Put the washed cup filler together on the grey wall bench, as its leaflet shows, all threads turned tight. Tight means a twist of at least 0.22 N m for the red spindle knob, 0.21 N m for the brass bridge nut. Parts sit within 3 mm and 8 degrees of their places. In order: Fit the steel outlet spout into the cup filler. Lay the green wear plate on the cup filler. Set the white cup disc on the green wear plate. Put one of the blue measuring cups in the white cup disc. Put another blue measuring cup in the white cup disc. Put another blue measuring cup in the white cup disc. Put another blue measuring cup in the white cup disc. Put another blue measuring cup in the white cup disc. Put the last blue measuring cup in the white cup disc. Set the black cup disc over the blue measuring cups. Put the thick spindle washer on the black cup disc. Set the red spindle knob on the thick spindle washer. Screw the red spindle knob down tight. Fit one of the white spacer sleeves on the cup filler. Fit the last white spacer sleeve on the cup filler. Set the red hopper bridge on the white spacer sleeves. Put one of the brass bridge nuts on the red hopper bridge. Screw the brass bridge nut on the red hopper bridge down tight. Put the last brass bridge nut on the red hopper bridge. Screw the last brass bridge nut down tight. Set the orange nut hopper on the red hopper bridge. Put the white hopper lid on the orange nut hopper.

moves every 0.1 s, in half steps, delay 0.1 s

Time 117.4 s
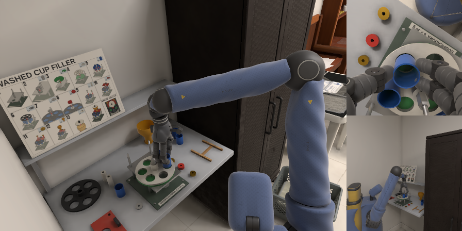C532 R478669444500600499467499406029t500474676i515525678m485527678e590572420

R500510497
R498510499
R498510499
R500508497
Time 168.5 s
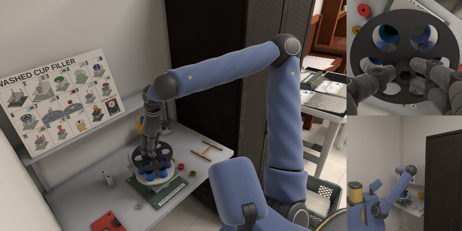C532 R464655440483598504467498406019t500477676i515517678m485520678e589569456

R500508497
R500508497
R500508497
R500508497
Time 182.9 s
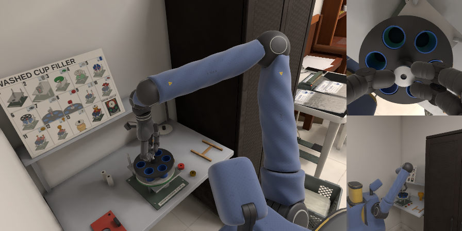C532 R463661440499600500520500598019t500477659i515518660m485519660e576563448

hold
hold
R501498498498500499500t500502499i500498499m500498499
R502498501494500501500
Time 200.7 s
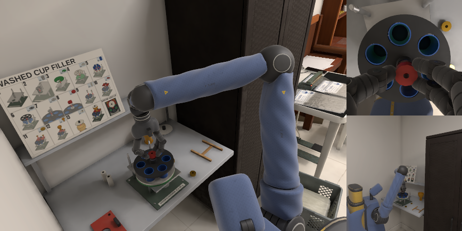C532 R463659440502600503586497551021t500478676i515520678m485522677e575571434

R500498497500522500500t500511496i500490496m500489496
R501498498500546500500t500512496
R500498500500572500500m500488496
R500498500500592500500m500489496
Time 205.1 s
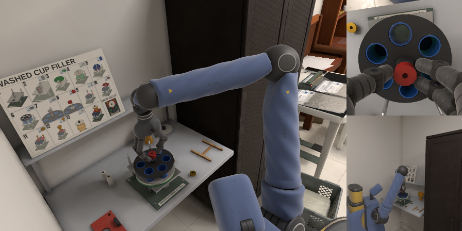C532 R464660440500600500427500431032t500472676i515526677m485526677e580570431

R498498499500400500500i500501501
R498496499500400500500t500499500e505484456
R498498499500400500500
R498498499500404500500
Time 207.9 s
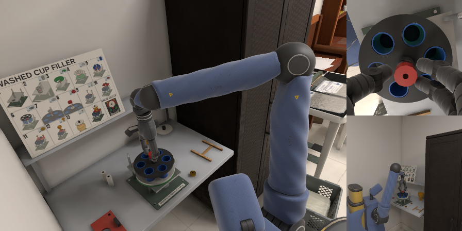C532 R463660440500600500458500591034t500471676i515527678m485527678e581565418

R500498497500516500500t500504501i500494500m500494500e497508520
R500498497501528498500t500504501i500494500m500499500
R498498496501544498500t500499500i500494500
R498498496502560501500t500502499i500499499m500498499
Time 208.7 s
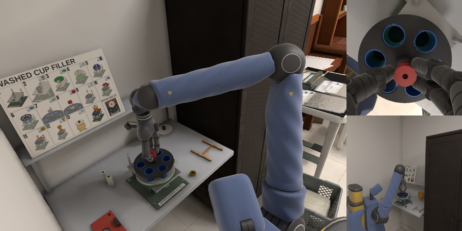C532 R463660440500600500535500594022t500476676i515519678m485522678e579570431

R498496499500600500500t500517494
R500496497501600498500i500489496e491514533
R500496497501602498500
R500496497501600498500
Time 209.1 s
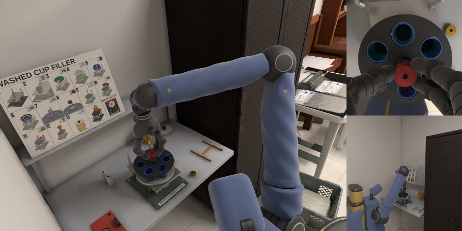C532 R463660440500600500590500543021t500477676i515519678m485521678e577573439

R501496498500600500500e493518532
R501496498502598501500
R502496497502596501500
R501496496500598500500e491516528
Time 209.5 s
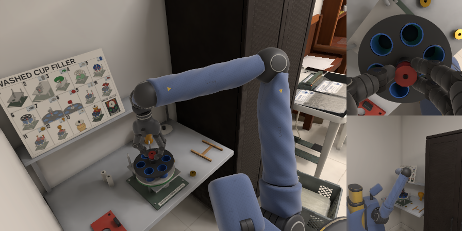C532 R463660441500600500595500469021t500477676i515519678m485522678e576578447

R501496496500598500500
R501496496501596498500
R501496496501592498500e490514520
R499496494500588500500e497506510
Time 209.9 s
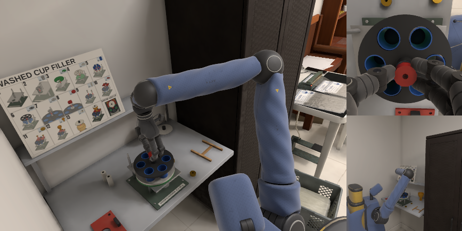C532 R464660441500600500550500413021t500477676i515519678m485521678e574581452

R501496496500586500500e501502506
R499498494500584500500e500500500
R499498494500586500500e504494488
R499496494500586500500
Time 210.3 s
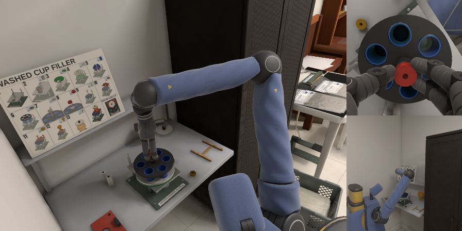C532 R464660441500600500487500401021t500477676i515519678m485521678e575580451

R499496494503586500500e496508512
R498498496500584500500e499500502
R498496496500586500500e504492491
R498496496500586500500
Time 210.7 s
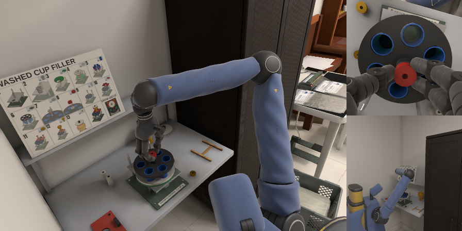C532 R464660440500600500429500429021t500476677i515518678m485521678e574580451

R498498496500584500500e496510515
R498498496500586500500e502500497
R498496496502586501500e503494490
R498496496502586501500
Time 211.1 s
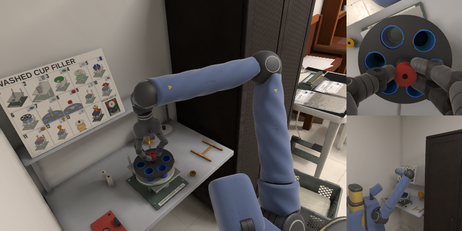C532 R464660440500600500401500487021t500476677i515518678m485521678e574580451

R498498496500586500500e494510518
R497498498500584500500e496502505
R498496496500580500500e509482472
R498496496500576500500e521468445
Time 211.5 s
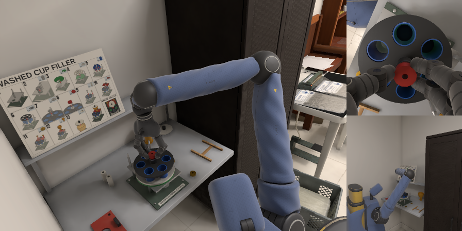C532 R464660440500600500413500550021t500476677i515518678m485521678e574579450

R500496497500550500500e517474458
R500496497502520501500
hold
Rt500515494i500491497m500488495
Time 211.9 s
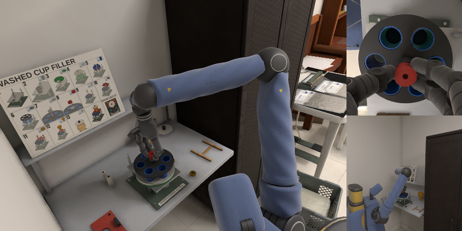C532 R464660440500600500432500573021t500477677i515518678m485521678e576576444

Rt500511496i500494498m500491497
R500498497500496500500t500505498i500497499m500496499
R500498497500492500500t500499500i500501500m500501500
R500496497500476500500t500498500i500502500m500502500
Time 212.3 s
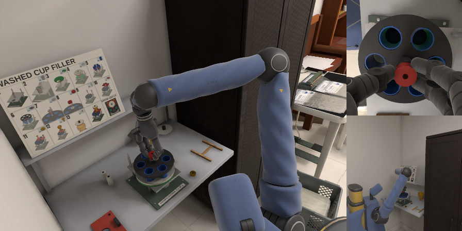C532 R464660440500600500430500572022t500476677i515519678m485522679e577576444

R500498497500456500500t500497500i500503500m500503500e506494485
R501498498500432500500t500497500i500504500m500504500
R502498497500410500500t500496500i500506500m500505500e509486472
R501498498498402499500t500498500
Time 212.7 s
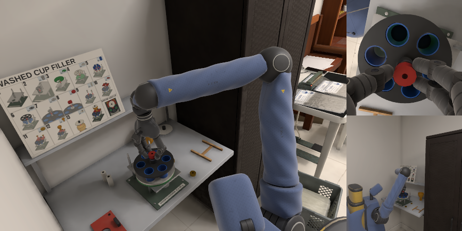C532 R464660440500600500408500538030t500472677i515523678m485526679e578573439

R501496498500400500500m500502500e508484466
R500498500500400500500i500502500
R501498498500400500500m500499500e509484464
R500498500500400500500
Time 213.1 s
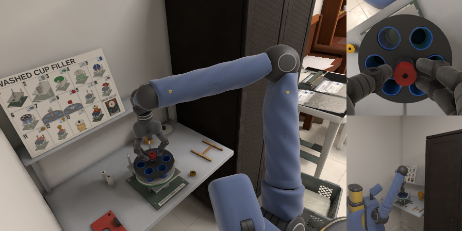C532 R464660440500600500407500464035t500471677i515527678m485528679e580570431

R500496500500400500500e507484460
R500498500500400500500
R500498497500402500500e505486459
R498498499500406500500
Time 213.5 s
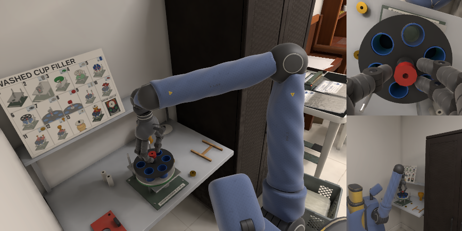C532 R464660440500600500458500409034t500471677i515528678m485527679e581566422

R498496499500408500500
R498498499500408500500e501496488
R498498499499408502500e502500504
R498498499499410502500e501502506
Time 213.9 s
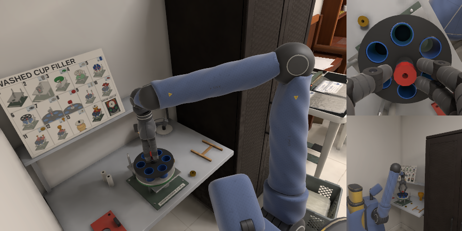C532 R464660441500600500528500404034t500471677i515528678m485527679e581565417

R498498496500408500500e499502502
R498498496500408500500e497500500
R498498496500408500500e499500502
R500498497500404500500e498500503
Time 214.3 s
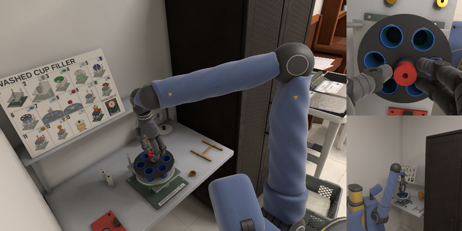C532 R463660441500600500583500445034t500471677i515528678m485527679e580565417

R500498497500404500500e498502503
R498498496500404500500e498502503
R498498496500404500500e500500503
R498498496500406500500e500500503
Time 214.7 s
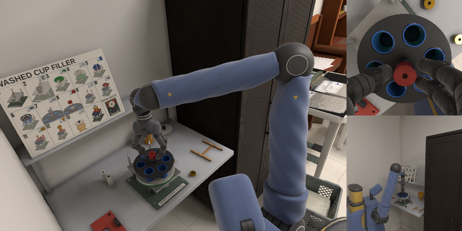C532 R463660440500600500599500515034t500471677i515528678m485527679e580565417

R498498496500404500500e500502503
R499498494500404500500e500502503
R501496496500404500500e502500504
R501496496500404500500e501500506
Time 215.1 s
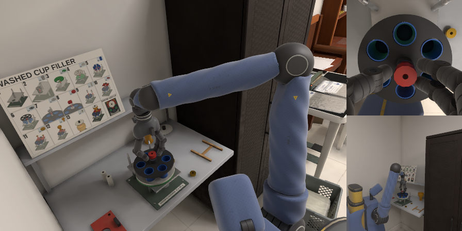C532 R463660440500600500564500577034t500471677i515528678m485527679e580565417

R501498496500406500500e501502506
R501500496498408499500e500502503
R501498496498408499500e500502503
R501498496500408500500e502500504
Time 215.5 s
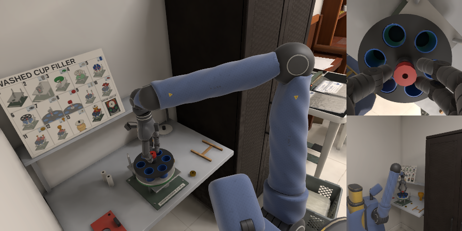C532 R463660440500600500498500600034t500471677i515528678m485527679e581565417

R500498497500430500500e502500504
R500498497500466500500
R500498497
hold
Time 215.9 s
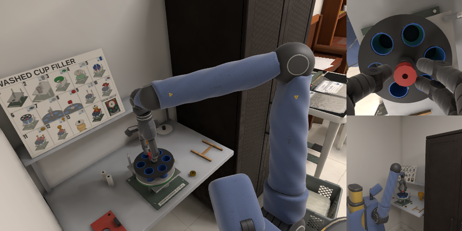C532 R463660440500600500457500590034t500471677i515528678m485527679e581565417

hold
R500498497500504500500t500506500i500495500m500494500e499504514
R500498497500510500500e498508523
R500498497500518500500t500506500i500495500m500494500e497508520
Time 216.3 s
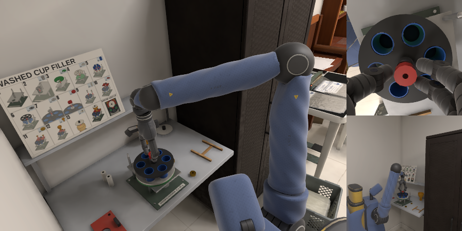C532 R463660440500600500461500592027t500474677i515524678m485524679e581565419

R500498497500526500500t500500499i500495500m500499499
R498498496500542500500t500500499i500495500
R497498498501560498500i500495500
R498498499501578498500t500505499i500498499m500494499
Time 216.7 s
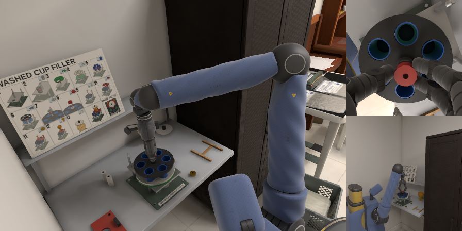C532 R463660440500600500491500600025t500475676i515520678m485524678e580567424

R498498499502592501500t500511497i500495498m500490498
R500498500502598501500t500517495i500491496m500486496
R501498498500600500500t500517494i500490496m500486495
R500498497501600498500i500489496m500486495
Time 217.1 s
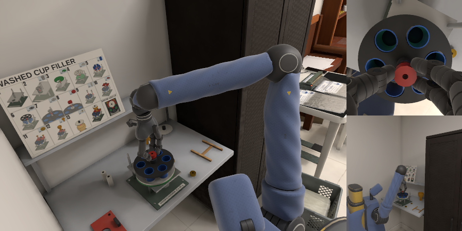C532 R463660440499600500560501580021t500477676i515519678m485522678e579571434

R501498498501600498500e489514532
R500496497500600500500
R501496498500600500500
R501498498501600498500e490516530
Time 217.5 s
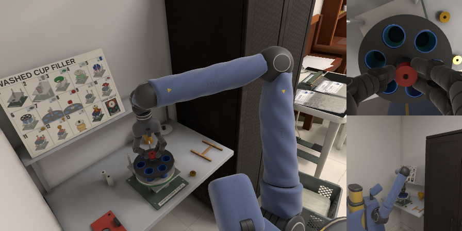C532 R463660441500600500599501516021t500477676i515518678m485522678e577575442

R501498496501600498500
R501496496501596498500
R501496496500596500500e493516527
R501496496500596500500
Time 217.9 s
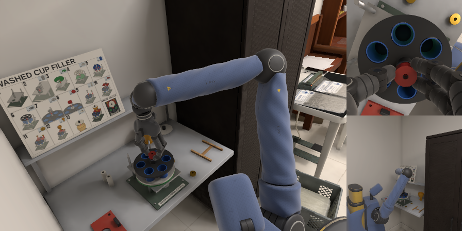C532 R464660441500600500583500444021t500477676i515518678m485522678e575578448

R501496496500594500500
R499498494501592498500e492512521
R499496494501588498500
R499496494500586500500e498504506
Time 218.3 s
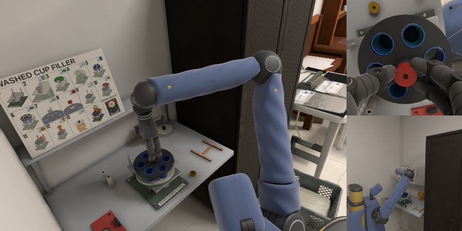C532 R464660441500600500527500404021t500477676i515518678m485522678e574581453

R499498494500586500500e502502504
R499496494502584501500e504492488
R499496494500588500500e504494491
R498498493500592500500
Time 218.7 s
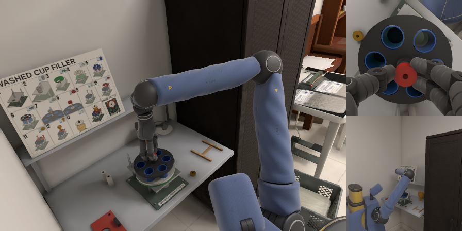C532 R464660440500600500462500408021t500477676i515518678m485522678e575580451

R498498496500592500500e497506508
R498496496500590500500e504494491
R496496495502588501500
R498496496502586501500e496510515
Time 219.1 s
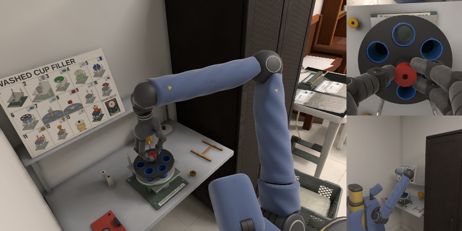C532 R464660440500600500412500453021t500477676i515518677m485522678e574581452

R497498498500586500500e500500500
R496498495500586500500e503492490
R498496496502590501500
R497496498502594501500i500491497e494512518
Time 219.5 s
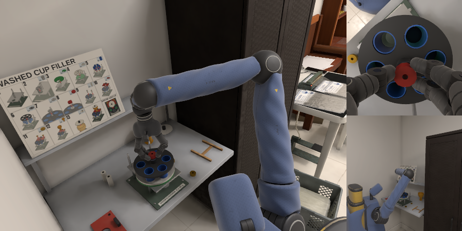C532 R464660440500600500402500518021t500477676i515518677m485522678e574581452

R497498498500590500500e500502500
R497498498500582500500e513478465
R498496499500564500500e520472453
R500496497502530501500
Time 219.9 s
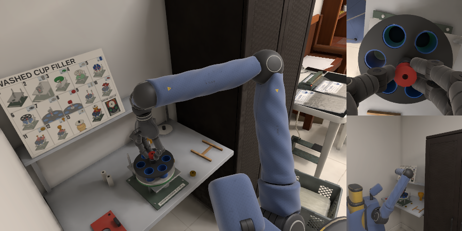C532 R464660439500600500429501571021t500477676i515518678m485522678e575577447

R500496497502508501500
hold
hold
R500498497500496500500t500510497i500495498m500492498
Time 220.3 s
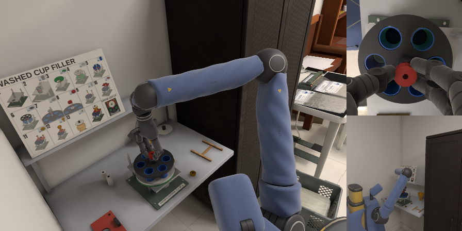C532 R464660439500600500432500573021t500477676i515518678m485522678e576577446

R500498497500488500500t500501500i500499500m500499500
R501496498500472500500t500499500i500501500m500501500e504494491
R501498498500452500500t500497500i500502500m500503500
R501498498500428500500t500497500i500504500m500504500e508488479
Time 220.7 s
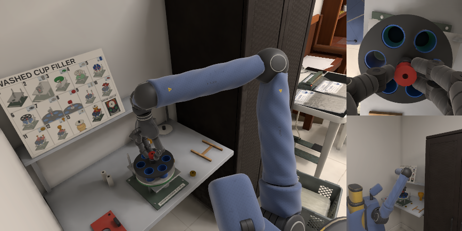C532 R464660440500600500418500557025t500475677i515520678m485524679e576576444

R501498498500412500500t500495500i500507500m500505500
R501498496500404500500i500508500e510484470
R501498498500400500500t500498500i500505500m500501500
R501496498500400500500i500502500e509484467
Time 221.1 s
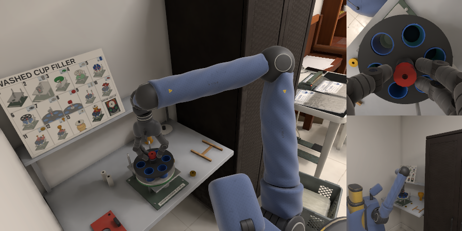C532 R464660440500600500401500489035t500470677i515528678m485528679e579573437

R500498500500400500500t500501500
R500498500500400500500e509484462
R500498500500402500500
R498496499500400500500e507484460
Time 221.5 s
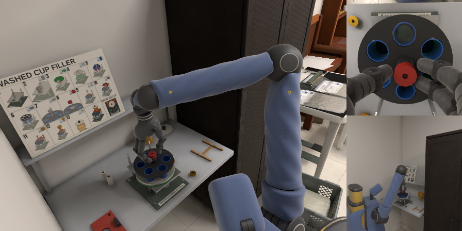C532 R464660440500600500435500424034t500471677i515528678m485528679e580569429

R498496499500398500500
R498498499500398500500e504486458
R498498499500398500500
R498498499500402500500
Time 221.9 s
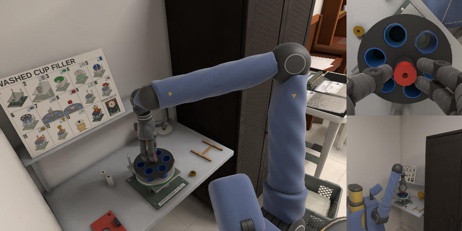C532 R464660441500600500508500400034t500471677i515528678m485528679e580565419

R500498497500408500500e502496491
R500498497500410500500e502502507
R498498499499408502500e502502507
R497498498500408500500e500500503
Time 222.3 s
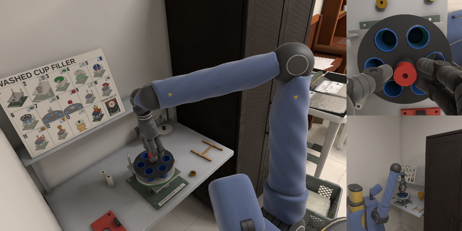C532 R463660441500600500571500430034t500471677i515528678m485528679e581565417

R498498496500406500500e498500503
R498498496500404500500e499502502
R500498497500404500500e499502502
R500498497500404500500e499500502
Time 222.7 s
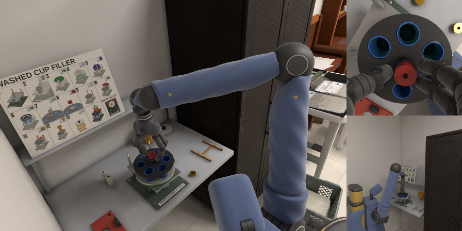C532 R463660441500600500600500495034t500471677i515528678m485528679e580565417

R498498496500404500500e499500504
R499498494500406500500e499502504
R499498494500404500500e500502503
R499498494500404500500e500500503
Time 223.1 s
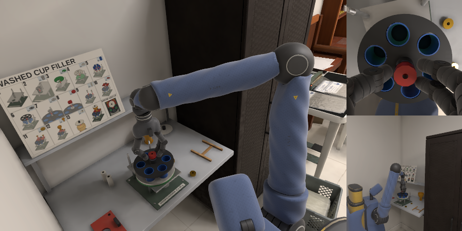C532 R463660440500600500578500563034t500471677i515528678m485528679e580565417

R501498496500404500500e499500504
R501498496498406499500e499502504
R500498497498408499500e499502504
R500498497500408500500e500500503
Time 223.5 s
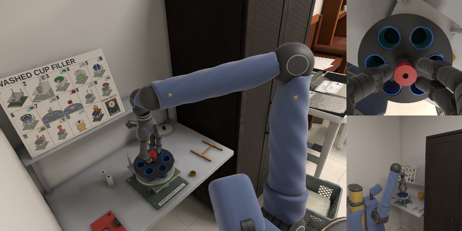C532 R463660440500600500517500599034t500471677i515528678m485528679e580565417

R501496496500408500500e502500504
R501496496500412500500e502502504
R500498497500444500500
R500498497500480500500
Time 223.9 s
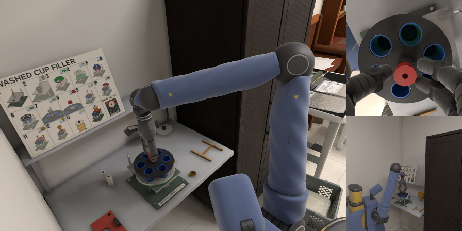C532 R463660440500600500459500591034t500471677i515528678m485528679e581565417

hold
hold
R500498497500504500500t500506500i500495500m500494500e500504517
R500498497500510500500e499508529
